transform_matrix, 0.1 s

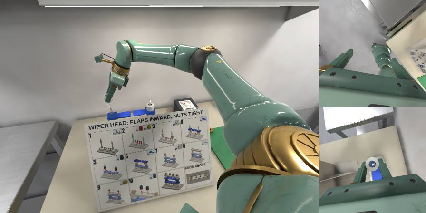R 616 -313 246, 29 42 -86, 82 -57 -1, 35. L 425 304 401, 0 0 -100, 0 -100 0, 110. Base. Head -49 35. Camera 106 -66 567, 54 -61 -58, -75 -66 0
right matrix: 0.492 0.823 0.285 0.616 0.707 -0.569 0.421 -0.313 0.508 -0.005 -0.861 0.246; gripper: 0.035
left matrix: 1.000 0.001 0.000 0.425 0.001 -1.000 0.000 0.304 0.000 0.000 -1.000 0.401; gripper: 0.110
base: 0.000 0.000 0.000
head: -0.850 0.619

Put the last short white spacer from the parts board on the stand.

right matrix: 0.492 0.823 0.285 0.612 0.707 -0.569 0.421 -0.312 0.508 -0.006 -0.861 0.226; gripper: 0.001
left matrix: 1.000 0.001 0.000 0.424 0.001 -1.000 0.000 0.303 0.000 0.000 -1.000 0.402
head: -0.848 0.620
